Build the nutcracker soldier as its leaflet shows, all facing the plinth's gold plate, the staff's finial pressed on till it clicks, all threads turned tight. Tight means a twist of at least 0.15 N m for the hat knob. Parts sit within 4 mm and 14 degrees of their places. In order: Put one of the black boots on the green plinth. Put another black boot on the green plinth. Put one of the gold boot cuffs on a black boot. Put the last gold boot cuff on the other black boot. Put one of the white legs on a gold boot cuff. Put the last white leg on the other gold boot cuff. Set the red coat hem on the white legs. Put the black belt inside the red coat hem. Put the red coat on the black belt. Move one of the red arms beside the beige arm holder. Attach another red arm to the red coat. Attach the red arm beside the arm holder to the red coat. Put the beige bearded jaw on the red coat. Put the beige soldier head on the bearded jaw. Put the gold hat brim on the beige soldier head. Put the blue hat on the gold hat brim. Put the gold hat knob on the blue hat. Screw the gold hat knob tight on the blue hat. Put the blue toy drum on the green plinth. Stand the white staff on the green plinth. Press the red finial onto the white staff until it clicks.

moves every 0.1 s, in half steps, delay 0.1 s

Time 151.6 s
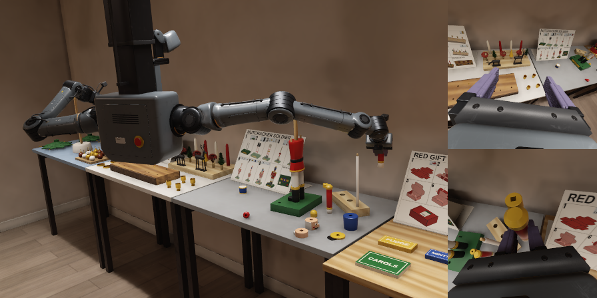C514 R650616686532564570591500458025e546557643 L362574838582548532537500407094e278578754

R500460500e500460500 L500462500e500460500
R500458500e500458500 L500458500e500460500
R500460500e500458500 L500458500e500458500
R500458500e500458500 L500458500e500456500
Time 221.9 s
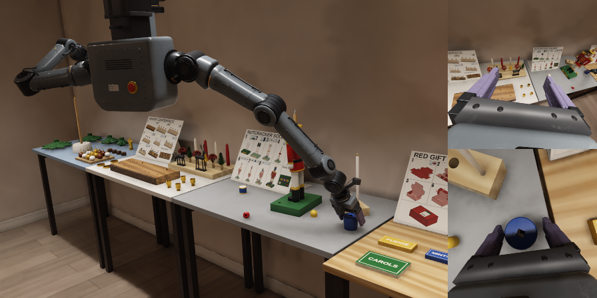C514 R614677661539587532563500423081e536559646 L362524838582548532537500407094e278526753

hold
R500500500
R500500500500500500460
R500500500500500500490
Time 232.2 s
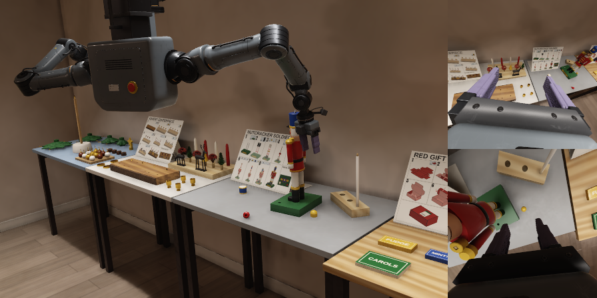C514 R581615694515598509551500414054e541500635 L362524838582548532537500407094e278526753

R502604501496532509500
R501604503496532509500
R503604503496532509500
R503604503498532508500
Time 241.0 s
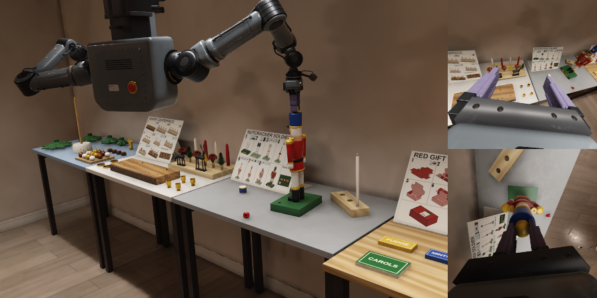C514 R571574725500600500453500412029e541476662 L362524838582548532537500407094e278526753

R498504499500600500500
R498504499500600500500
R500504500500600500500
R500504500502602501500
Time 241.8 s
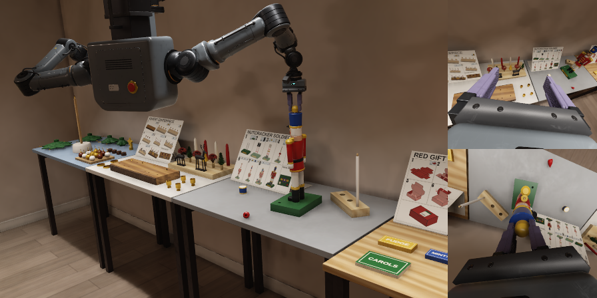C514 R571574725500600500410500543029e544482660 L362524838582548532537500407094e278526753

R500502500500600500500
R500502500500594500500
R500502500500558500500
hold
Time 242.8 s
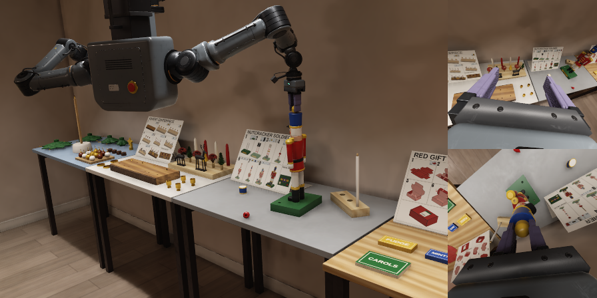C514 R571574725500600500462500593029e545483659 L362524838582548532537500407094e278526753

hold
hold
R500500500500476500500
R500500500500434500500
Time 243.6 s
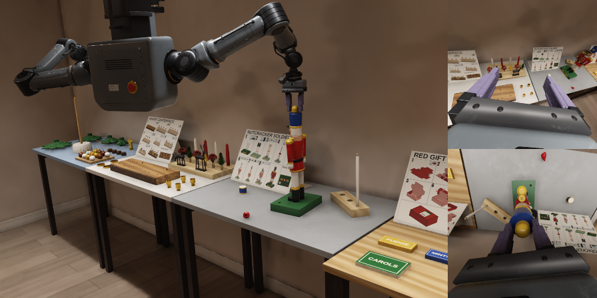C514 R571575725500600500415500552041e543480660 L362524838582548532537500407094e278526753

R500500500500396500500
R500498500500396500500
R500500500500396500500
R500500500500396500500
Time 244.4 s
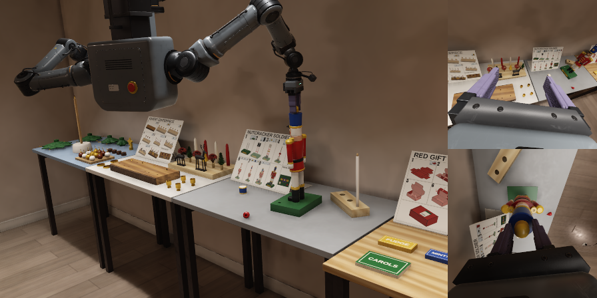C514 R571575725500600500459500409041e538470665 L362524838582548532537500407094e278526753

R500500500500396500500
R500500500500396500500e490484513
R500500500500396500500e495492506
R500500500500396500500e501500498
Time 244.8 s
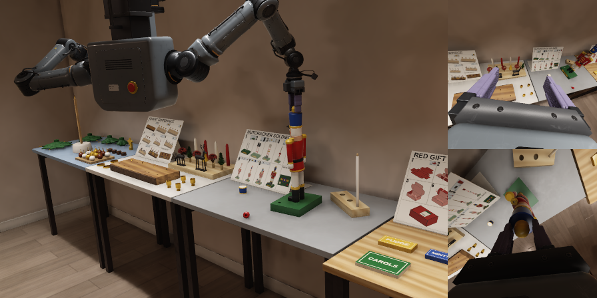C514 R571575725500600500528500404041e536465669 L362524838582548532537500407094e278526753

R500500500500396500500e502502496
R499500502500396500500e501502498
R499500502500396500500e500498500
R500500500500396500500e499498502
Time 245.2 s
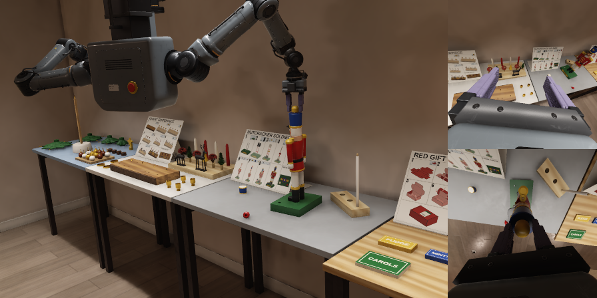C514 R571575725500600500593500462041e536466669 L362524838582548532537500407094e278526753

R500500500500396500500e502502496
R500500500500396500500
R500500500500420500500
R500500500500462500500
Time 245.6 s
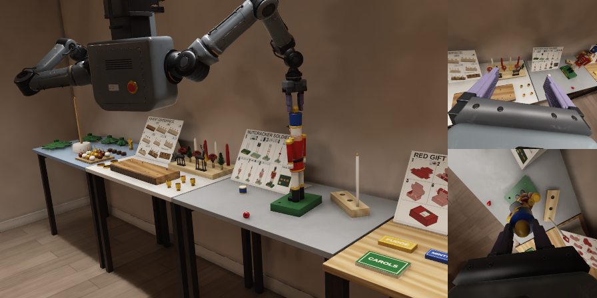C514 R571575725500600500592500538041e535465670 L362524838582548532537500407094e278526753

hold
hold
R500500500500502500460
R500500500
hold
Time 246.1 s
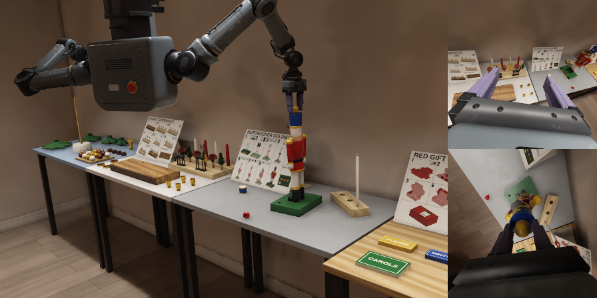C514 R571575725500600500589500547041e534464671 L362524838582548532537500407094e278526753

hold
hold
hold
R500500500500524500500
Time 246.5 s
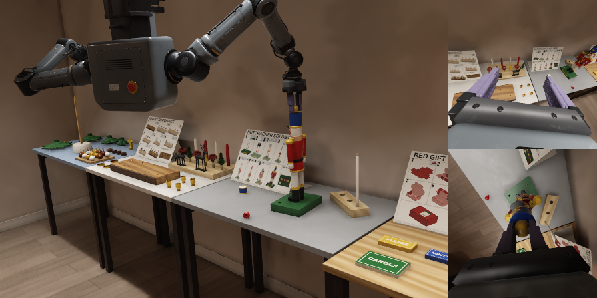C514 R571575725500600500589500546029e534464671 L362524838582548532537500407094e278526753

R500500500500566500500
R500500500502596501500
R500500500500604500500
R500500500500604500500
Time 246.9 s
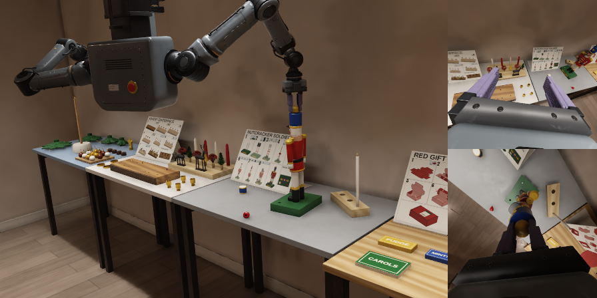C514 R571575725500600500600500504029e537467668 L362524838582548532537500407094e278526753

R500500500500604500500
R502500501500606500500
R503500499500606500500
R501500498500606500500
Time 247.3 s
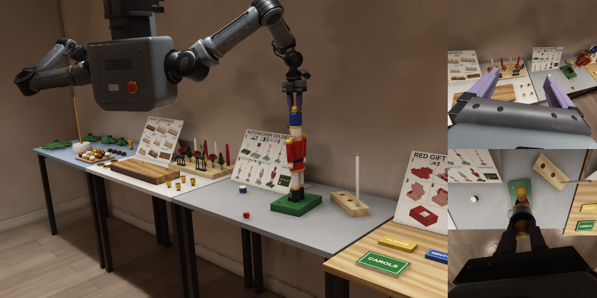C514 R571575725500600500579500439029e540472664 L362524838582548532537500407094e278526753

R500500500500606500500
R500500500500604500500
R500500500500604500500
R500500500500606500500
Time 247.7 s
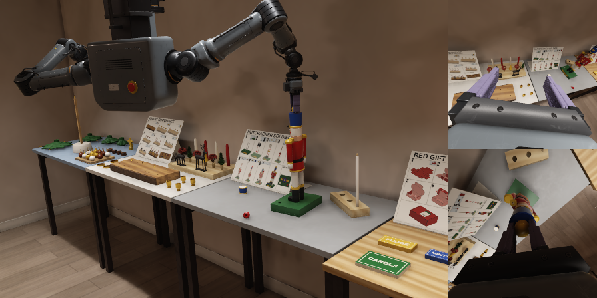C514 R571575725500600500500500400029e542477661 L362524838582548532537500407094e278526753

R500500500500606500500
R500498500500606500500
R500498500500606500500e502506496
R500498500500604500500
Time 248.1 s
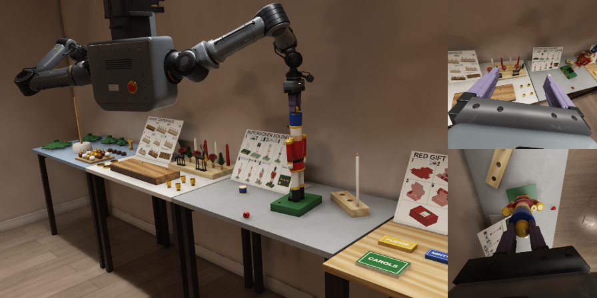C514 R571575725500600500427500431029e544482660 L362524838582548532537500407094e278526753

R500498500500604500500e500500500
R500498500499606502500e498494504
R500498500501606503500
R500498500500604500500e501502498
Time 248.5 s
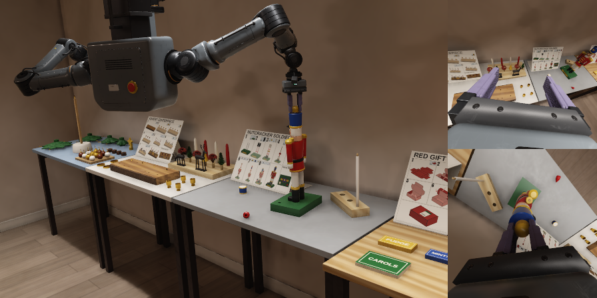C514 R571575725500600500400500495029e544482660 L362524838582548532537500407094e278526753

R499498502500604500500e498494504
R500498500500606500500
R500498500502606501500
R500498500502582501500
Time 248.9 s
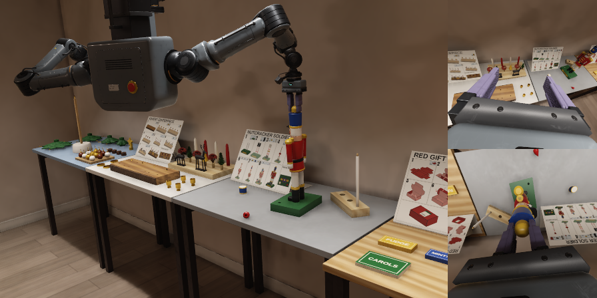C514 R571575725500600500434500575029e544483659 L362524838582548532537500407094e278526753

R502498501500538500500
hold
hold
R500498500500500500500
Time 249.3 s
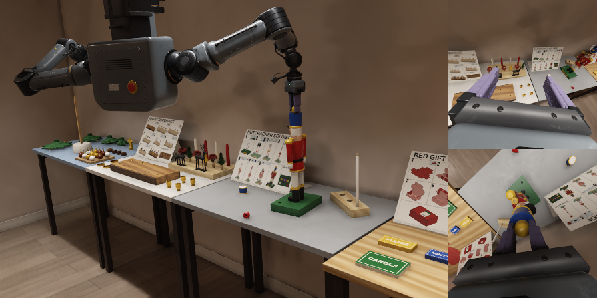C514 R571575725500600500466500594029e545484659 L362524838582548532537500407094e278526753

hold
hold
R500498500500500500512
hold
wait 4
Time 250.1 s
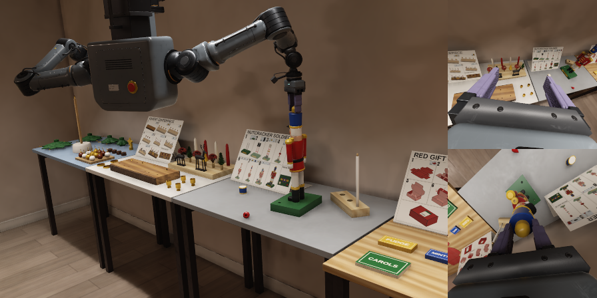C514 R571575725500600500466500594041e545484659 L362524838582548532537500407094e278526753

R500500500500476500500
R500500500500432500500
R500500500500404500500
R500502500500396500500
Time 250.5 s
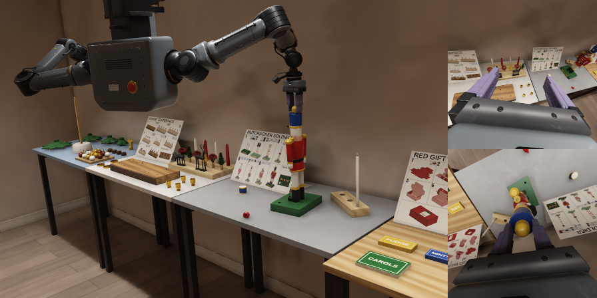C514 R571575725500600500437500578041e545483659 L362524838582548532537500407094e278526753

R500502500500396500500
R500500500500396500500
R500498500500394500500
R501500498500394500500
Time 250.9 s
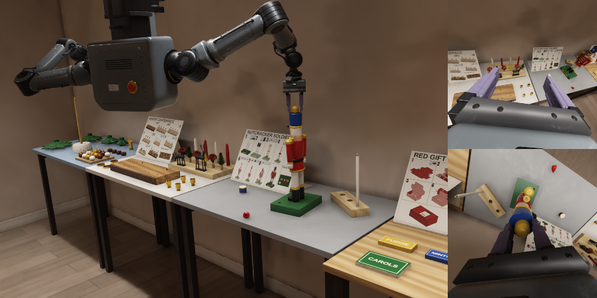C514 R571575725500600500400500509041e543479661 L362524838582548532537500407094e278526753

R501500498500396500500
R500500500500396500500e487472514
R499500502500394500500
R500500500500394500500
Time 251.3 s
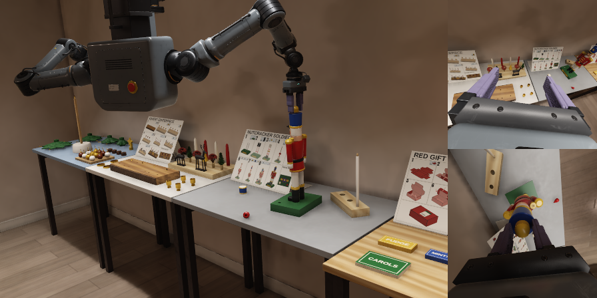C514 R571575725500600500419500442041e541474663 L362524838582548532537500407094e278526753

R501500498500396500500
R500498500501396498500
R500498500501394498500
R500500500500394500500
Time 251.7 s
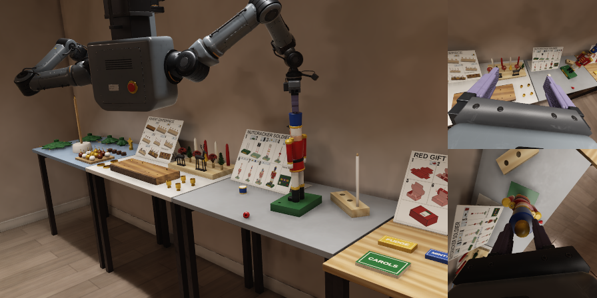C514 R571575725500600500496500400041e538469667 L362524838582548532537500407094e278526753

R500500500500396500500e492488512
R500500500500396500500e495494506
R500500500500396500500e500502500
R500500500500394500500
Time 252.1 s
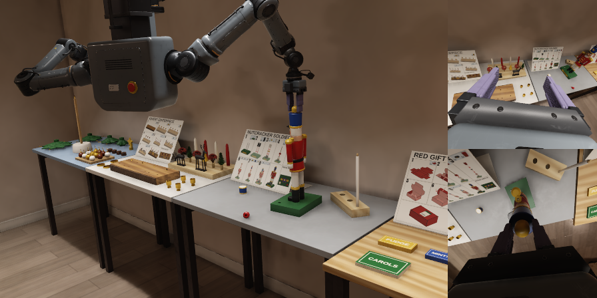C514 R571575725500600500569500428041e535465669 L362524838582548532537500407094e278526753

R499500502500394500500e500500500
R499500502500396500500e504504495
R500500500500396500500e502502496
R500500500500394500500e502502496
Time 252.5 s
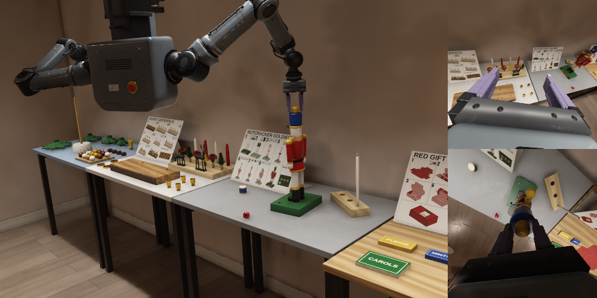C514 R571575725500600500600500500041e536465669 L362524838582548532537500407094e278526753

R500500500500418500500
R500500500500462500500e501502498
hold
hold
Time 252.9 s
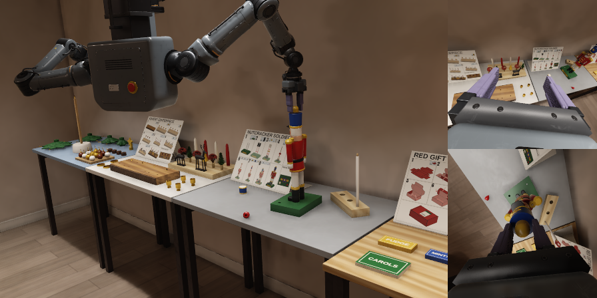C514 R571575725500600500589500546041e536466669 L362524838582548532537500407094e278526753

R502500501500500500460
hold
hold
hold
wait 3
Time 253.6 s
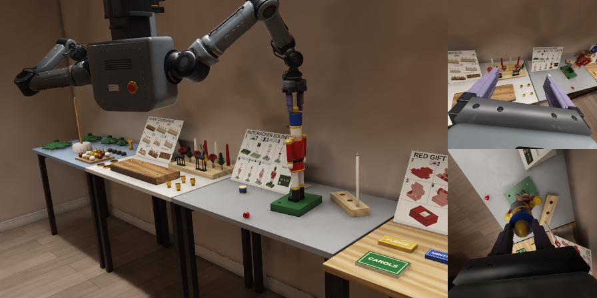C514 R571575725500600500589500546041e536466669 L362524838582548532537500407094e278526753

hold
hold
hold
R500500500500526500500
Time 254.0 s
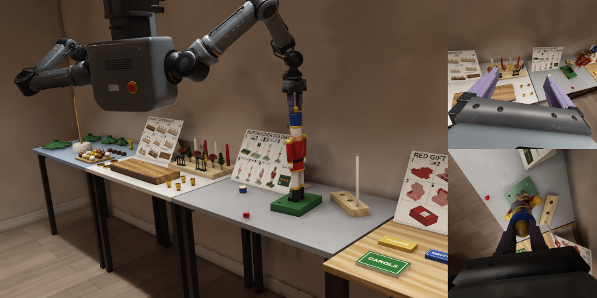C514 R571575725500600500589500546029e536466669 L362524838582548532537500407094e278526753

R500500500500568500500
R500500500500596500500
R500500500500604500500
R500500500502604501500
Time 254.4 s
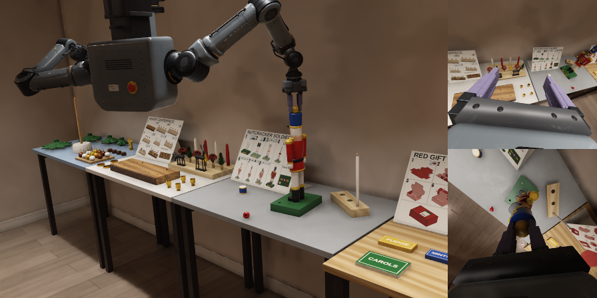C514 R571575725500600500600500504029e538469667 L362524838582548532537500407094e278526753

R500500500502606501500
R500500500500606500500
R500500500500604500500
R501500498502606501500
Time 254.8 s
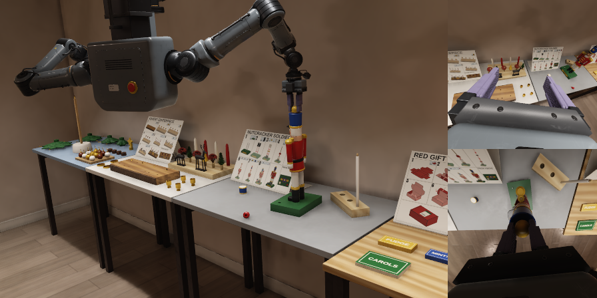C514 R571575725500600500572500430029e541474663 L362524838582548532537500407094e278526753

R500500500502606501500
R500500500500604500500
R500500500500604500500
R500498500502606501500
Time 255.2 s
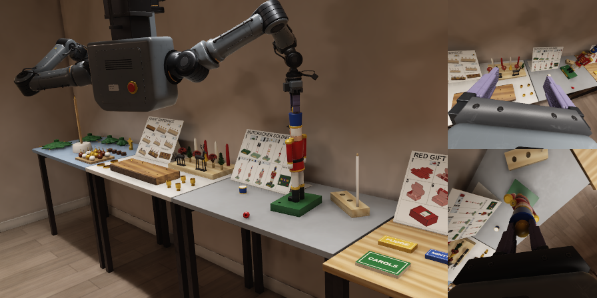C514 R571575725500600500499500400029e543479661 L362524838582548532537500407094e278526753

R500498500502606501500
R499500502500606500500e502502501
R501498503500606500500
R500498500502604501500e500500500
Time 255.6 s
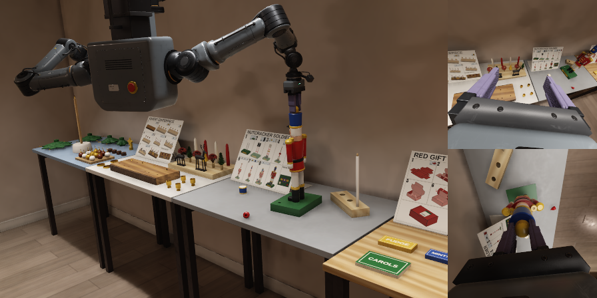C514 R571575725500600500427500432029e544482660 L362524838582548532537500407094e278526753

R500498500502604501500e498496499
R500498500500606500500
R499498502500606500500e499500502
R500498500500606500500e497496501
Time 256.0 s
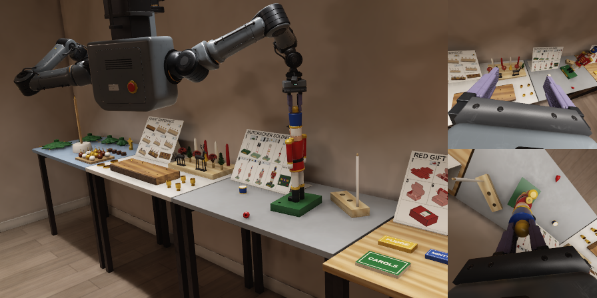C514 R571575725500600500400500505029e544482659 L362524838582548532537500407094e278526753

R500498500500604500500
R502498501500606500500e501500498
R502498501500606500500e499496502
R500498500500582500500
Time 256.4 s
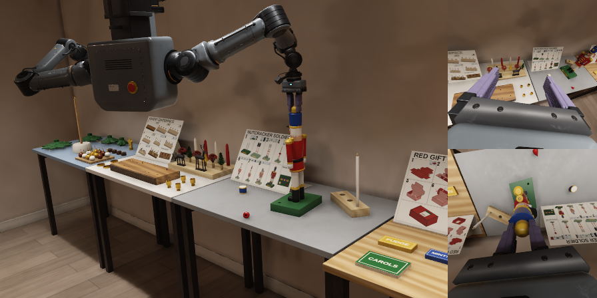C514 R571575725500600500435500576029e544482660 L362524838582548532537500407094e278526753

R500498500500538500500
hold
hold
hold
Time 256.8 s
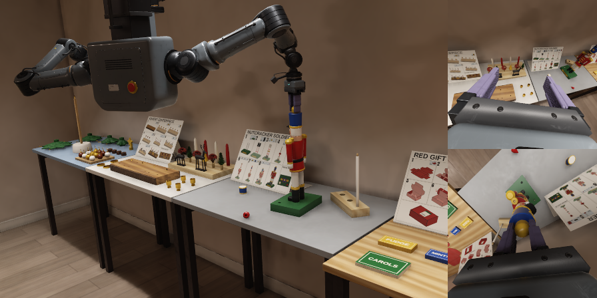C514 R571575725500600500467500594029e544483660 L362524838582548532537500407094e278526753

hold
hold
R501496498
hold
hold
hold
R500496500500500500512
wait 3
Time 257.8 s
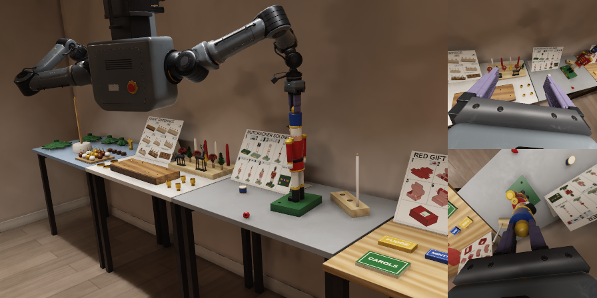C514 R570575725500600500467500594029e544483659 L362524838582548532537500407094e278526753

hold
hold
R500502500500476500500
R500500500500434500500
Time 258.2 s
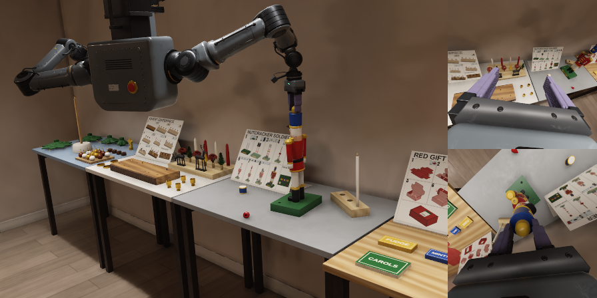C514 R571574725500600500465500594041e544483659 L362524838582548532537500407094e278526753

R500500500500404500500
R500500500500396500500
R500500500500394500500
R500500500500394500500
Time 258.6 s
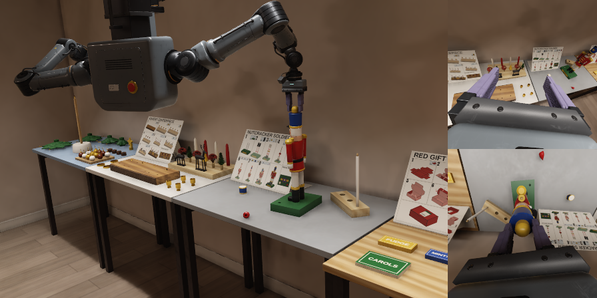C514 R571575725500600500412500547041e543480660 L362524838582548532537500407094e278526753

R500500500500396500500
R500500500501396498500
R500500500501394498500e485472513
R501500498500394500500
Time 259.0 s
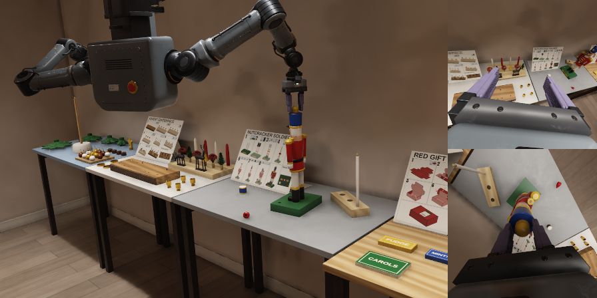C514 R571575725500600500405500469041e541475662 L362524838582548532537500407094e278526753

R501498498500394500500
R500498500500396500500
R502500501500396500500
R500500500500394500500
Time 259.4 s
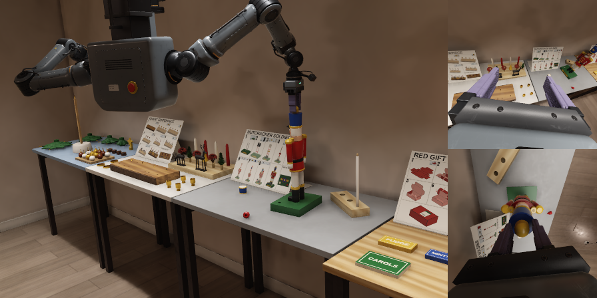C514 R571574725500600500457500410041e538469666 L362524838582548532537500407094e278526753

R500500500501394498500
R499500502501394498500e495490506
R499500502500394500500e503504497
R500500500500396500500
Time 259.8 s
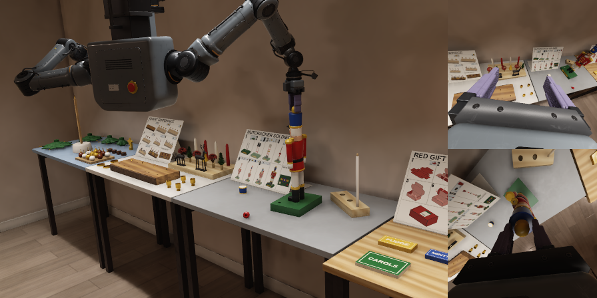C514 R571574725500600500536500407041e535465669 L362524838582548532537500407094e278526753

R500500500500396500500e500500500
R500500500500394500500e501502498
R500500500500394500500e502504496
R500500500500396500500e501502498
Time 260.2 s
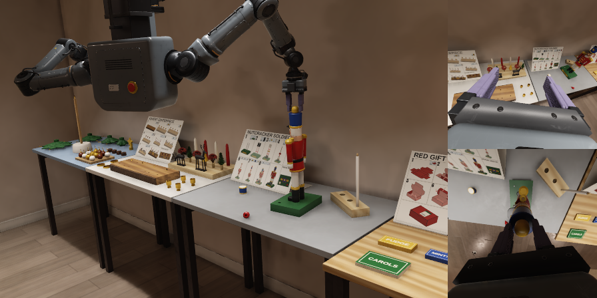C514 R571575725500600500588500452041e535465669 L362524838582548532537500407094e278526753

R500500500500396500500e500500500
R500500500500394500500e499498502
R500500500500418500500e503502497
R500500500500462500500
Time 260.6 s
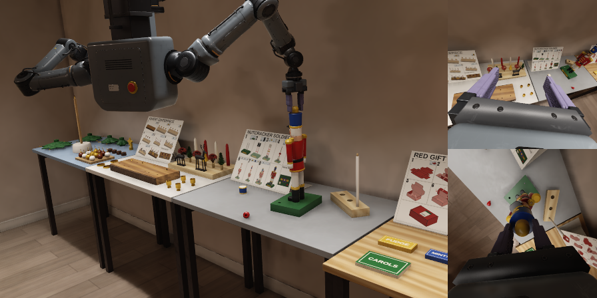C514 R571575725500600500593500538041e535465669 L362524838582548532537500407094e278526753

hold
hold
R500500500500500500460
hold
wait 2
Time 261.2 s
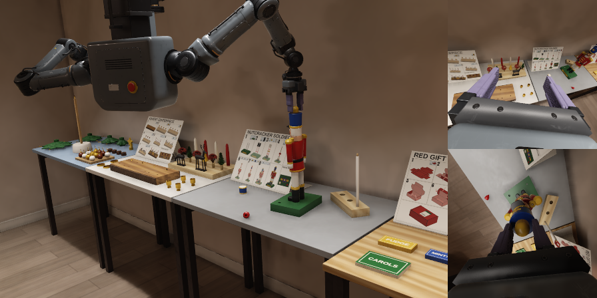C514 R571575725500600500588500547041e536466669 L362524838582548532537500407094e278526753

hold
hold
R500500500500524500500
R500500500500568500500
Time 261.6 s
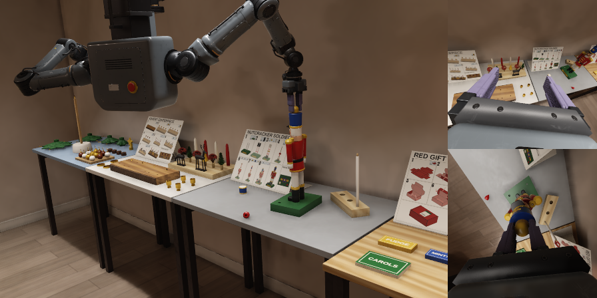C514 R571575725500600500589500546029e536466669 L362524838582548532537500407094e278526753

R500500500500596500500
R500500500500604500500
R502500501500606500500
R502500501500606500500
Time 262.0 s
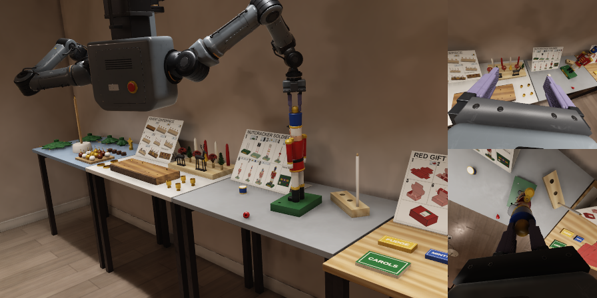C514 R571575725500600500597500474029e538470666 L362524838582548532537500407094e278526753

R500500500500604500500
R500500500500604500500
R501500498500606500500
R501500498500606500500
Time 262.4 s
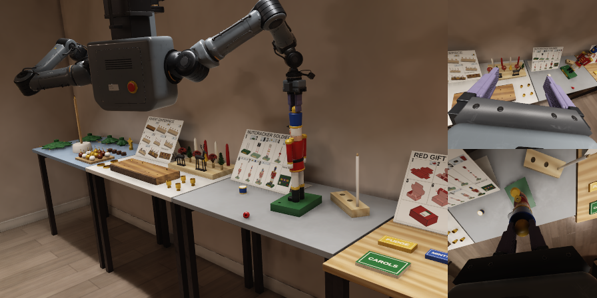C514 R571575725500600500548500412029e541475663 L362524838582548532537500407094e278526753

R500500500500606500500
R500500500500606500500
R500498500500604500500
R500498500500604500500
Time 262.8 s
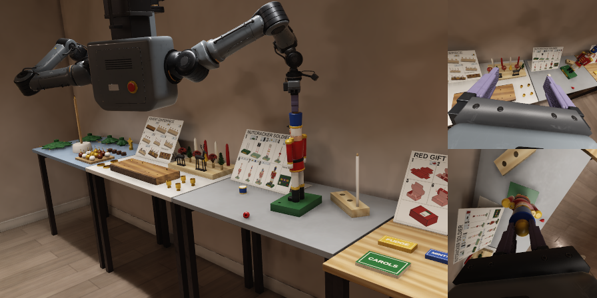C514 R571575725500600500479500402029e543480660 L362524838582548532537500407094e278526753

R500498500500606500500e500502500
R500498500500606500500
R500498500500606500500e500502500
R502498501500604500500e499496502
